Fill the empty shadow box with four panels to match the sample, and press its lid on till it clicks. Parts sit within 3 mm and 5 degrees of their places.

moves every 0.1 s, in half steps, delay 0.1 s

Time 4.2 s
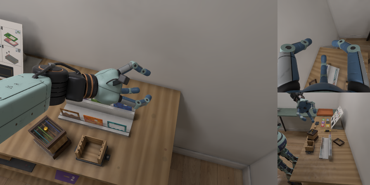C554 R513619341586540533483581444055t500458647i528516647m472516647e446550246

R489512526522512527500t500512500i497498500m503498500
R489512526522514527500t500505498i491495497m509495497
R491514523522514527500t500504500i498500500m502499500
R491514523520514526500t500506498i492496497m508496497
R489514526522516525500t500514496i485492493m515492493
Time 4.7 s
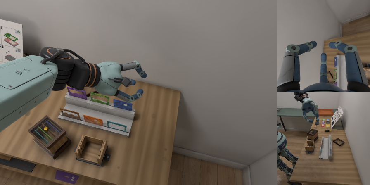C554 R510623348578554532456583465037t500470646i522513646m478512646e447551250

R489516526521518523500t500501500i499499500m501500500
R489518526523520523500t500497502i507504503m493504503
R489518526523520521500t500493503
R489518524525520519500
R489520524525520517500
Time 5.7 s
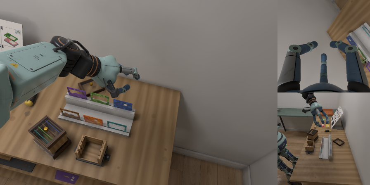C554 R504634361569565533427564525039t500472646i524514647m476514647e449554263

R491522521523522519500
R493524521521522521500
R493524519517522524500
R493522519514522526500
R494522517512522527500
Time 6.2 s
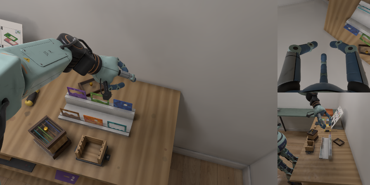C554 R502640367562572532425542551039t500472646i524514647m476514647e450557269

R494522517512522527500
R494524515510522527500
R496524515508522527500
R496524515506524527500
R496522515504524528500
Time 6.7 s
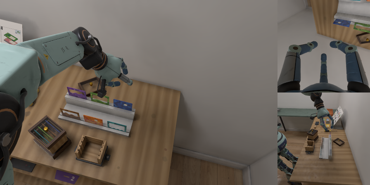C554 R500647371549583527431518570039t500472646i524514647m476514647e452560276

R496524513502524528500
R498526512502526526500
R498526512502526526500
R497526510500526526500
R497526510497528525500
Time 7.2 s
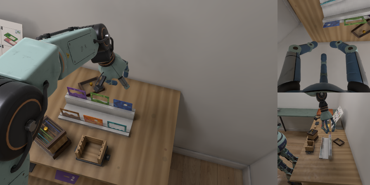C554 R498654374532593519447501585039t500472646i524514647m476514647e456565283

R499526510497528523500
R499528510497528523500
R497530510497530523500
R499530508495530521500
R499532508495530519500
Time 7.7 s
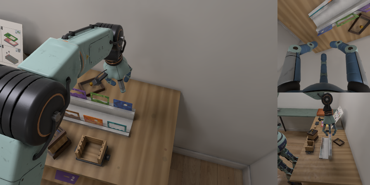C554 R497662377515598510473495596039t500472646i524514647m476514647e461572292

R499534508494532517500
R499534506494534515500
R501536504496534513500
R500538502497534508500
R500536502497534506500
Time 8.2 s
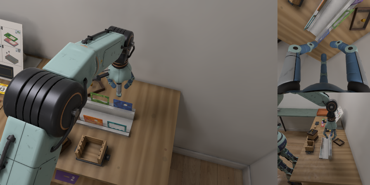C554 R497671378503600502505498600039t500472646i524514647m476514647e466581299

R500528502499526504500
R498520502498518502500
R498510500
R500504500500502500500
hold
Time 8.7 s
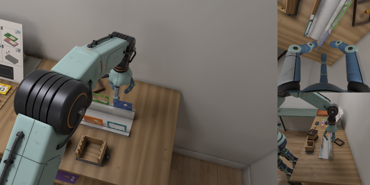C554 R496677379500600500523500597039t500472646i524514647m476514647e468585302

hold
R504516501t500505500i496497500m504497500
R511534505
R519556509i495497500m505497500
R522570511t500505500i495498500m505498500
R515564508502502500500t500504500i495498500m505498500
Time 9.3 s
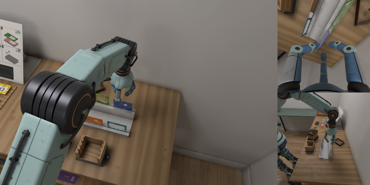C554 R499684380500600500523500597031t500477646i521511647m480511647e469589305

R506544501t500504500i495497500m505498500
R500524498t500505500i495497500m505497500
Ri495497500m505497500
Rt500504500i495497500m505497500
R500500500t500505500i495497500m505497500
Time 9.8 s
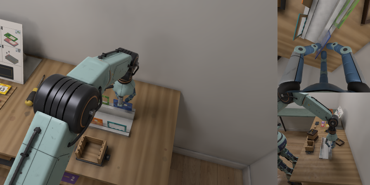C554 R501695381500600500524500597016t500483646i514508647m486508647e471594308

Ri495497499m505497499
R500502498t500505500i495497499m505497499
Rt500505500i495497500m505497500
Rt500501500
Rt500501499i499499499m501499499
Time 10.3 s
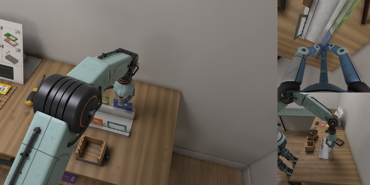C554 R501695380500600501524499597003t500489647i508505647m493505647e471594308

R500500500t500510494i488492491m512492491
R500486500t500520488i477487481m522487481
R499466496t500525484i471483474m529483474
R490446483500500498500
R477440465m527484476
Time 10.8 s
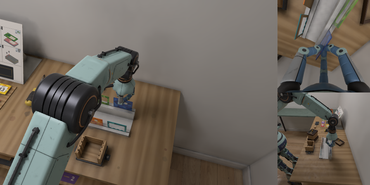C554 R501691380500600501524499597000t500491646i505503645m495503645e471592307

R460458445497500496500
R447484427
R443498421498500498500
R444500419500500498500
R444502419498500498500
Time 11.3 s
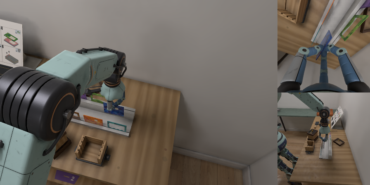C554 R489683364503600500524499597000t500491645i505503645m495503645e463575294

R444502419498500498500
R447502421498500498500
R449502426498500498500
R462506445498500498500
R475510467
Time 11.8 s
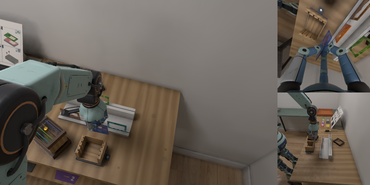C554 R475684343506600500524499597000t500491645i505503645m495503645e455563280

R490508487
R497504496
hold
hold
hold
R502504500
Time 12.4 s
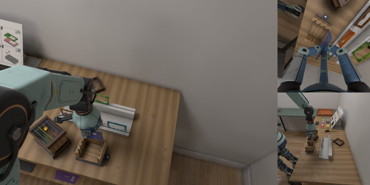C554 R471685338506600499524500597000t500491645i505503645m495503645e454562278

R502508498
R501512496
R499512496498500500500
R498510500
R498508502
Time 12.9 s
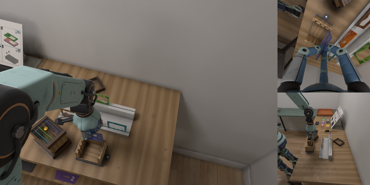C554 R471687337506600498524500597000t500491645i505503645m495503645e454562280

R500508500503500504500
R500508500503500506500
R504508499501500506500
R506506499501500506500
R504504499
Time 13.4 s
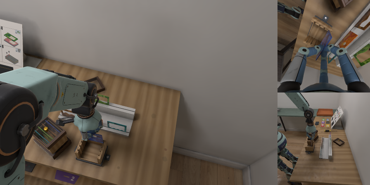C554 R471690338502600499524500597000t500492645i505503645m495504645e455563281

hold
hold
R500512498500500502500
R502526498501500504500
R502542498
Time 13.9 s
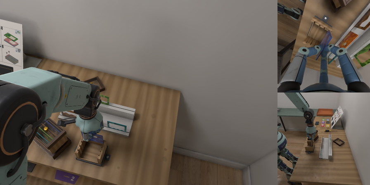C554 R472691337500600500524500597000t500492645i505503645m495504645e456564282

R500552500
R498546500
R498532498
R500516498
hold
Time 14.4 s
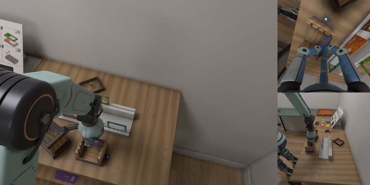C554 R472702337499600500524501597000t500492645i505504645m495504645e458569289

hold
hold
Rt500512494i485491490m515491490
R500502500t500501500i499500500m501500500
R500500500t500498500i502501500m498501500
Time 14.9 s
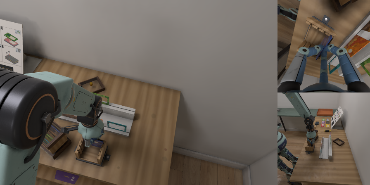C554 R472703337499600500524500597000t500491646i505504646m495504646e459569289

R500496500t500496500i503502500m497502500
R500482500t500489500i511506500m489505500
R496466503t500485500i514507500m487507500
R479458521t500490500
R460462546i506503501m494503501
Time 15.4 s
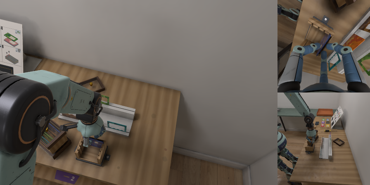C554 R471698338499600500524500597023t500478646i516510646m484510646e458567287

R444482564500500500500
R436502574m499500501
R432512578
R432512578502500500500
R432510576
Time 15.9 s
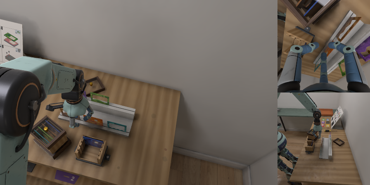C554 R455695357500600499524501597030t500476646i520512647m480512647e451572293

R435510572
R451508555
R469506537
R484502518
hold
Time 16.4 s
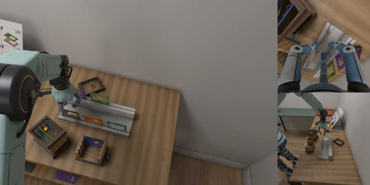C554 R442697372500600500524500597030t500476646i520512647m480512647e444581303

R500500500
hold
R500502500t500504501i496497500m505497500
R502514500
R504528497t500504501i495497500
R504534497t500506500i495497500m505497500
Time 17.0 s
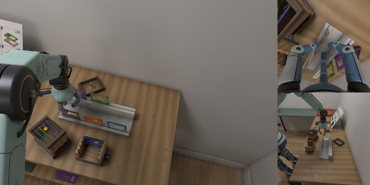C554 R442699372500600500524500597024t500479647i518510647m483510647e444582304

R502534500t500506500i495497500m505497500
R500522500t500506500i495497500m505497500
R500508498t500506500i495497500m505497500
Rt500506500i495497500m505497500
R500500498t500506499i495497499m505497499
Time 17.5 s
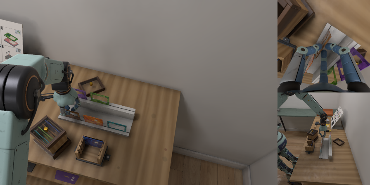C554 R442705372500600500524500597009t500487647i511506647m489506647e444585307

R500502498t500502499i494497499m506497499
Rt500506496i493495495m507495495
Rt500516491i483489487m517489487
R500498500t500524485i474484477m526483477
R500484500t500525484i472483475m528483475
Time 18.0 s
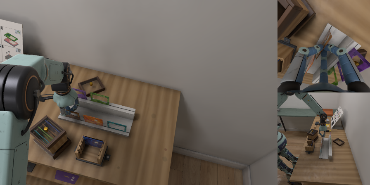C554 R442706371500600500524500597000t500491646i506504646m494504646e444585307

R500464500
R500438500
R502416500500498498500
R507408491
R517416475499500496500
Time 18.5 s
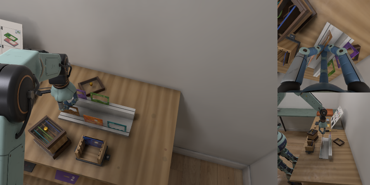C554 R442693371500600501523499597000t500492646i505504645m495504645e444578301

R536446453
R553478432498500498500
R560496423498500498500
R561500419497500496500
R560502421
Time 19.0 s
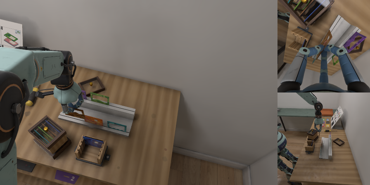C554 R453681357502600501523499597000t500492646i505504645m495504645e448566287

R560502421497500496500
R560504423
R553508430
R536520453499500496500
R515528478
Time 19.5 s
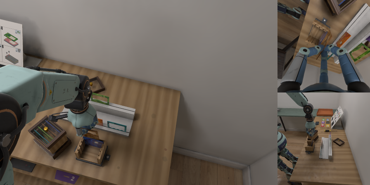C554 R469682336504600500523499597000t500492646i505504645m495504645e453559274

R503522494
hold
hold
hold
R500500502496500501500
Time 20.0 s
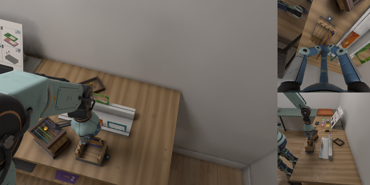C554 R471686333506600500523499597000t500492646i505504645m495504645e453560275

R499504504492500501500
R497508505
R497510505498500498500
R498508500500500500500
R500508500501500504500
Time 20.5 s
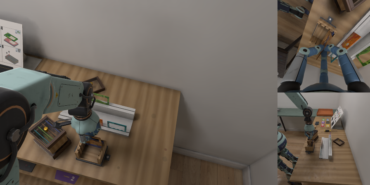C554 R470687334506600496523503597000t500492646i505504645m495504645e454561278

R502508500501500506500
R504508499501500508500
R506506499
R500500500500500500500
hold
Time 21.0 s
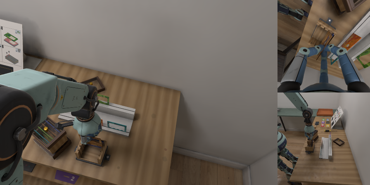C554 R471689334501600497523503597000t500492646i505504645m495504645e455562279

hold
hold
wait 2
R500498500
R500488500
R500480500
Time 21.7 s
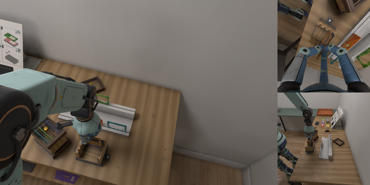C554 R471688333502600496523503597000t500492646i505504645m495504645e455562279

R500484498
hold
hold
hold
R500502502500500498500
R500506502497498494500
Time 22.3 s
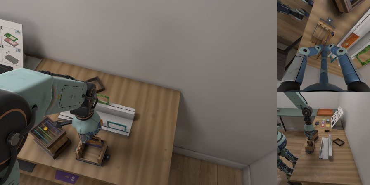C554 R471686333502600496523503597000t500492646i505504645m495504645e454561277

R498510500497498492500
R498510500
R498508500500500500500
R500506500501500504500
R502508500503500506500
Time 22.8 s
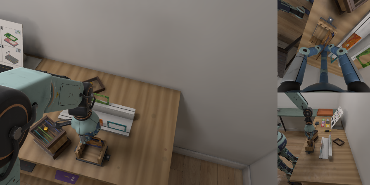C554 R470688333505600495522504597000t500492646i505504645m495504645e454562279

R504508499503500508500
R504508499
R500500500500500498500
hold
hold
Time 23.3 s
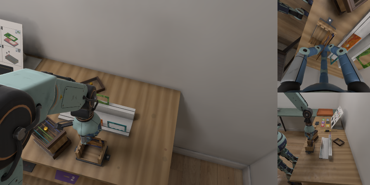C554 R471689334503600496522503598000t500492646i505504645m495504645e455562279

hold
hold
hold
R500488500
R500476500
R500482500
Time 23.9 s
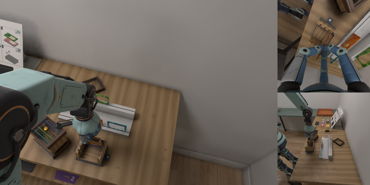C554 R471687333503600496522503598000t500492646i505504645m495504645e454562278

hold
hold
hold
R500502500498500498500
R498506502497502496500
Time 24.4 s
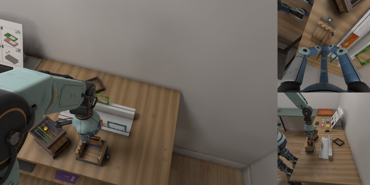C554 R471686333503600496522503597000t500492646i505504645m495504645e454561277

R498510502497502496500
R498510502
R498508500500498502500
R500506500501498504500
R504508499503500506500
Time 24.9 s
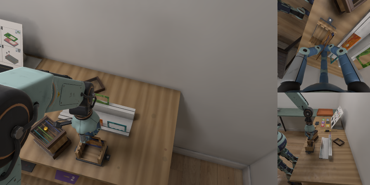C554 R470688334504600495522504597000t500492646i505504645m495504645e454562279

R506508499503502508500
hold
R500500500500500498500
R498500500
hold
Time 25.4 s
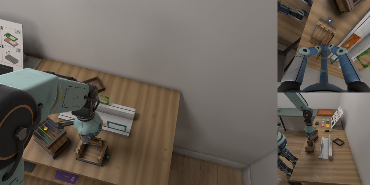C554 R471689334501600496523504597000t500492646i505504645m495504645e455562279

hold
hold
hold
R500488500
R500478500
R500482500
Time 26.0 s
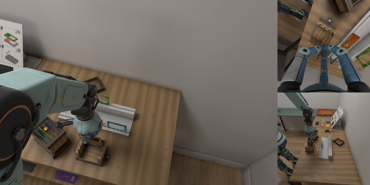C554 R471687334501600496523504597000t500492646i505504645m495504645e455562279

R500494500
hold
hold
R500502498
R499506496497498496500
R497508496497498494500
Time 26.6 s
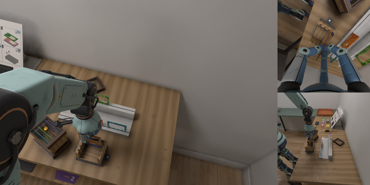C554 R471686333502600496523504597000t500492646i505504645m495504645e454561277

R496508499
R498508500500500500500
R500508500501500504500
R502508500501500506500
R500500500500500500500
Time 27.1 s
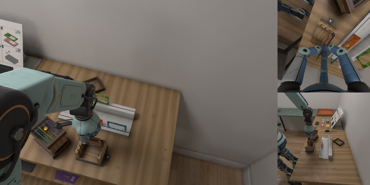C554 R470688333502600495522504598000t500492646i505504645m495504645e454562279

hold
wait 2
R500500500
hold
hold
R498494500500500502500
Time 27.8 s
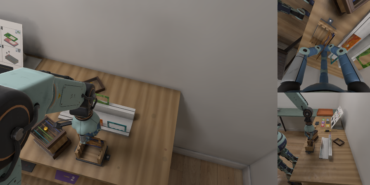C554 R470688333503600495522504597000t500492646i505504645m495504645e454562279

R498486500
R500486500
hold
hold
hold
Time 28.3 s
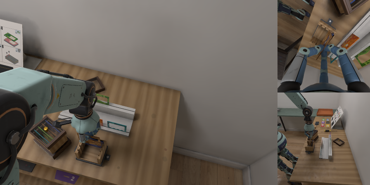C554 R470685333502600495522504597000t500492646i505504645m495504645e454561277

R502502500500500498500
R502506500499500494500
R502508502499500492500
R500510502
R500510500
R500508500502500502500
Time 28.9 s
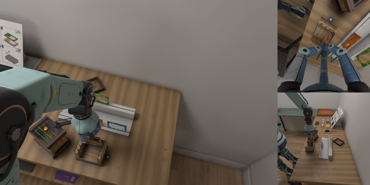C554 R470687333506600494522504597000t500492646i505504645m495504645e454562279

R500506500503502506500
R502508500501500508500
R506508499501500506500
R506504499501500504500
R498500500500500500500
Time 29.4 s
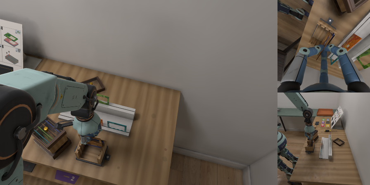C554 R471689333502600496522504597000t500492646i505504645m495504645e455562279

R496500501500500498500
R498500500
hold
hold
hold
R500492500
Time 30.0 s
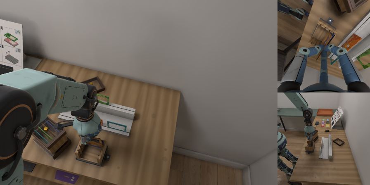C554 R471689333502600496522504597000t500492646i505504645m495504645e455562279

R500484500
R500480500
R500482498
R500488500
hold
